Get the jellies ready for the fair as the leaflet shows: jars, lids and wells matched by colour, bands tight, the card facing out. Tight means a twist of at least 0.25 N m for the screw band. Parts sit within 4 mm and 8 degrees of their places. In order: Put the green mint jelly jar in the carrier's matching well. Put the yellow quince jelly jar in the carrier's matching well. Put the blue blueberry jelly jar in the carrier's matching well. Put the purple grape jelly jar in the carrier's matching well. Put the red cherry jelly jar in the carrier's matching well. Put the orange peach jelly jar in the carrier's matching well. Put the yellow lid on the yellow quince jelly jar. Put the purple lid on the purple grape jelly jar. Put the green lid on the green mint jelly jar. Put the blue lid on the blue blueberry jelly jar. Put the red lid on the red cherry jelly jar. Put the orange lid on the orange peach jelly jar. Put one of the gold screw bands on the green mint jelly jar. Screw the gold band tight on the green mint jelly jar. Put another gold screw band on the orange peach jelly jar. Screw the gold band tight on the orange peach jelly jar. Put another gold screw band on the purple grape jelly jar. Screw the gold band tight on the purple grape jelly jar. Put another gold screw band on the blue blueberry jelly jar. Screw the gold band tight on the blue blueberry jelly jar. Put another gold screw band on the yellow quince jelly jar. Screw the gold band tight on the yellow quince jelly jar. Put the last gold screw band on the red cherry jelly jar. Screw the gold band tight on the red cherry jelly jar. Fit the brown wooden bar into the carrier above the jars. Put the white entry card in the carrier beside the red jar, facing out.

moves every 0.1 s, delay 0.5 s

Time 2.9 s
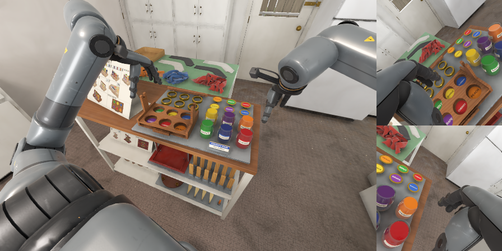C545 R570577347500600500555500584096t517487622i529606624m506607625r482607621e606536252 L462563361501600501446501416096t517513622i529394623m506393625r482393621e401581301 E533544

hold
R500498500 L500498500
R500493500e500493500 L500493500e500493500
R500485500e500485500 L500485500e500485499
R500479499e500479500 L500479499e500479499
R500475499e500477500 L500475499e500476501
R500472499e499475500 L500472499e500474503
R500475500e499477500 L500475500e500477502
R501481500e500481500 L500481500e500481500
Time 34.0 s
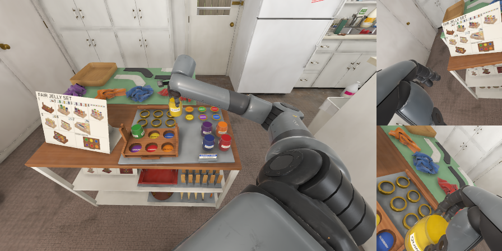C547 R480603389500600499464501593053t516511624i527580625m506580625r486543557e568578329 L362562242500600501558501419096t517513622i529394623m506393625r482393621e395580163 E465546

R482545497501499501500e488514494
R492539499e495513493
R498528499e499510494
R501514499
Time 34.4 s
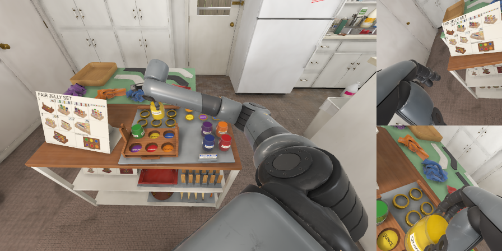C547 R457607387501600499464501593053t516511624i527580625m506580625r486543557e549582333 L362562242500600501558501419096t517513622i529394623m506393625r482393621e395580163 E465546

R502504499
hold
hold
hold
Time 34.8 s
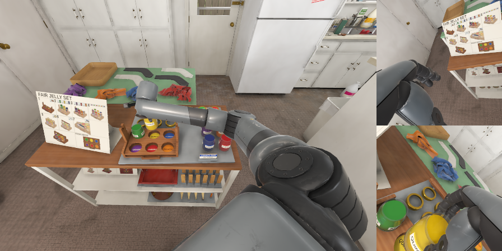C547 R448625385501600499464501593053t516511624i527580625m506580625r486543557e542587330 L362562242500600501558501419096t517513622i529394623m506393625r482393621e395580163 E465546

hold
hold
hold
hold
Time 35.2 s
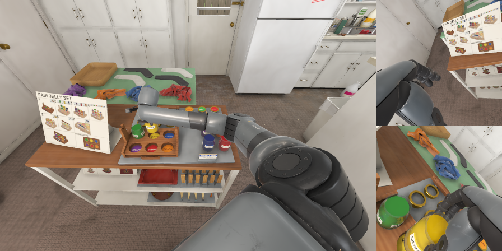C547 R448629385500600500464500593053t516511624i527580625m506580625r486543557e542589329 L362562242500600501558501419096t517513622i529394623m506393625r482393621e395580163 E465546

R500507499
R499517499501500499500
R499523498
R500522499
R501520499
R500516499
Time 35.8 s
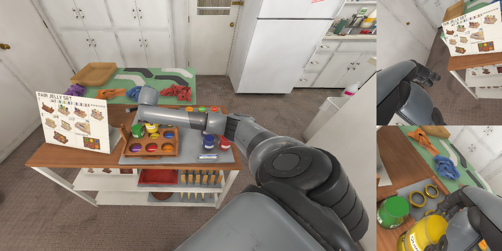C547 R448629385500600500464500593053t516511624i527580625m506580625r486543557e542589329 L362562242500600501558501419096t517513622i529394623m506393625r482393621e395580163 E465546

R500515499
R500512499
R500506499
R500501500
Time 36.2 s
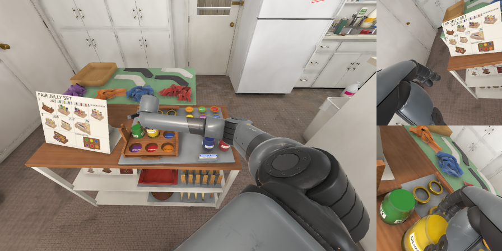C547 R448639385501600500464500593053t516511624i527580625m506580625r486543557e541592327 L362562242500600501558501419096t517513622i529394623m506393625r482393621e395580163 E465546

hold
hold
R500500499t502517498i499492499m500491498
Rt501506500i500497500m500497500
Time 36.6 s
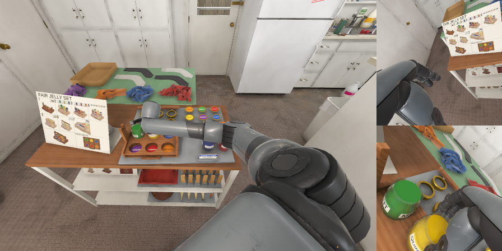C547 R448646385501600500464500593053t516511624i527580625m506580625r486543557e540594326 L362562242500600501558501419096t517513622i529394623m506393625r482393621e395580163 E465546

Rt500499500i500501500m500501500
Rt500499500i500501500m500501500
Rt500499500i500502500m500502500
Rt500498500i500502500m500502500
Rt500495500i501506500m500506500r500499502
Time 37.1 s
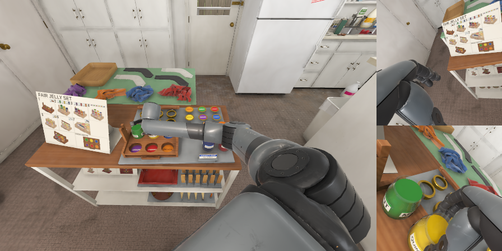C547 R448647385501600501464500593053t516511624i527580625m506580625r486543557e540595326 L362562242500600501558501419096t517513622i529394623m506393625r482393621e395580163 E465546

Rt500490500i501511500m500510500r500499505
Rt501492500r500498506
Rr500498506
Rr500499505
R500499501
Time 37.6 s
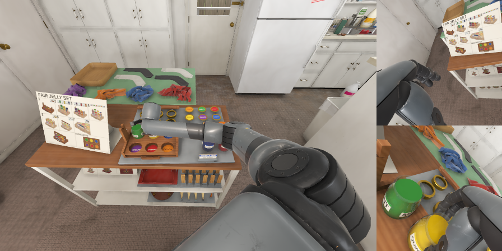C547 R448646385501600501464500593058t516509624i527583625m506583625r486543557e540595326 L362562242500600501558501419096t517513622i529394623m506393625r482393621e395580163 E465546

R500497501r500500502
R501489500t500501500
R503480499500498500500e507491506
R509468498500491500500e519485509
